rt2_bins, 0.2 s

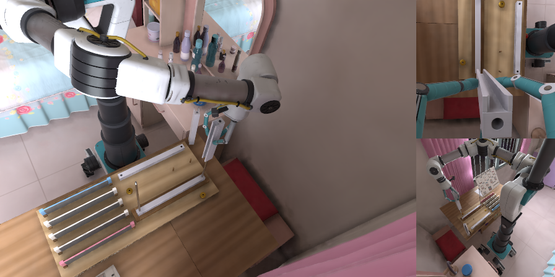R 467 165 355, -10 -17 -98, -87 50 1, 23, tips 0 -17 199, 16 9 199, -16 9 199. Base. Camera 805 -234 1109, -38 41 -83, 56 82 15

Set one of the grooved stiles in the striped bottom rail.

0 128 128 98 128 128 128 243 128 128 128 128 128 128 128 128 128 128 128 128
